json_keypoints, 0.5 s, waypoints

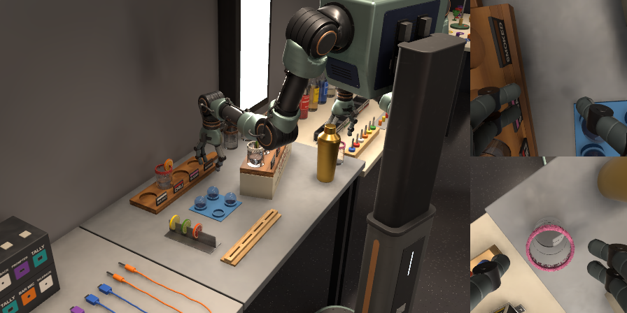R 341 -239 119, 0 1 -100, 18 98 1, 75, tips 0 -47 146, 12 46 147, -12 46 147. L 512 240 86, 6 1 -100, -98 -19 -6, 53, tips 0 36 146, 12 -35 147, -12 -35 147. Base. Camera -772 1127 970, 69 -54 -48, -61 -79 0
{"right": {"points": [340.8, -239.6, 239.4, 332.7, -285.8, 119.1, 349.9, -192.1, 119.7], "thumb": [0.0, -46.7, 145.7], "index": [11.5, 45.8, 146.8], "middle": [-11.5, 45.8, 146.8]}, "left": {"points": [505.5, 238.1, 205.8, 476.4, 232.9, 83.9, 548.3, 246.8, 88.2], "thumb": [0.0, 35.6, 145.9], "index": [11.5, -34.6, 146.8], "middle": [-11.5, -35.1, 146.7]}, "base": [0.0, 0.0, 0.000]}

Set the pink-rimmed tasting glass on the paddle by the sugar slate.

{"right": {"points": [340.7, -239.2, 239.5, 332.6, -285.9, 119.3, 349.9, -191.5, 119.8], "thumb": [0.0, -46.4, 146.1], "index": [11.5, 46.1, 146.8], "middle": [-11.5, 46.1, 146.8]}, "left": {"points": [429.8, 288.8, 198.8, 393.0, 288.0, 78.8, 466.8, 289.7, 78.8], "thumb": [0.0, 35.8, 145.9], "index": [11.5, -35.5, 146.7], "middle": [-11.5, -35.2, 146.6]}, "base": [-0.1, 0.1, 0.000]}
